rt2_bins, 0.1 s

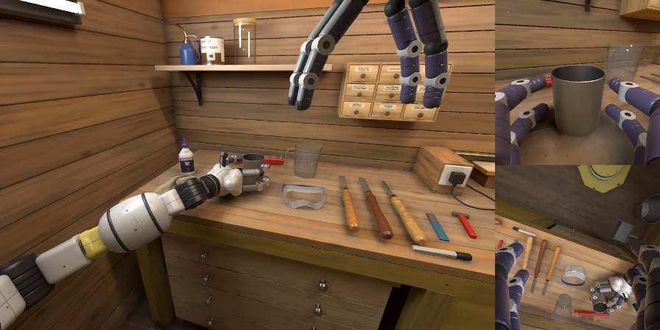R 675 0 419, 0 0 -100, -44 90 0, 202, tips 29 -117 235, 29 116 235, -29 116 235, -29 -116 235. L 1050 353 57, 96 -28 -8, -28 -96 0, 119, tips 29 72 234, 29 -72 235, -29 -72 235, -29 72 235. Camera 194 34 462, 86 34 -39, 37 -93 0

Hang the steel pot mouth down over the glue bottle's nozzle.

0 128 128 128 128 128 128 0 128 128 128 128 128 128 128 128 128 128 128 128 128 128 128 128 128 128 113 128 123 128 128 132 128 128 132 128 128 124 128
